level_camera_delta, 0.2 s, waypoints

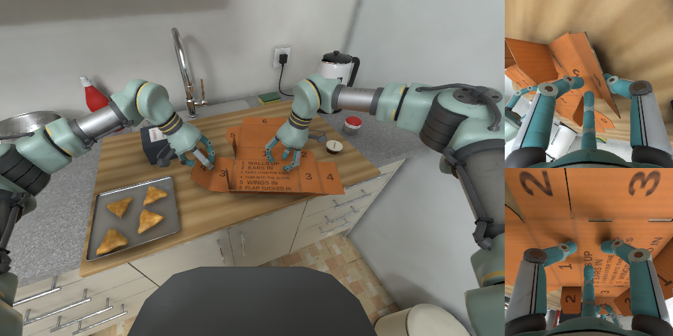R 95 474 477, -22 98 1, -52 -11 -85, 43, tips 0 -30 147, 26 14 147, -26 15 146. L -137 448 438, 43 90 3, -90 43 -7, 25, tips 0 28 147, 15 -9 147, -14 -8 147. Base. Head 0 47. Camera 526, 0 73 68, 100 0 0

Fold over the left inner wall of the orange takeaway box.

R499512499499500501512t500492501i506510503m500500500 L499502501499500510494t500499500i496502500m505502500 B500500499 E499500
